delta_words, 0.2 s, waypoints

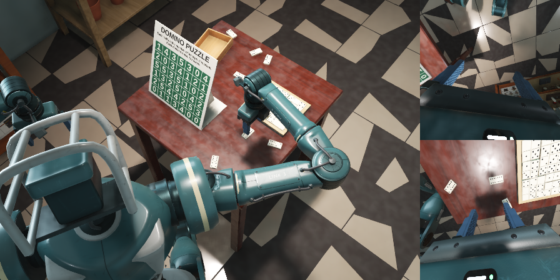R 96 1013 646, 0 100 0, 67 0 74, 58. L -507 919 562, 0 100 0, -95 0 -31, 110. Base. Camera 1879, -4 86 50, 100 4 0

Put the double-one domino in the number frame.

done
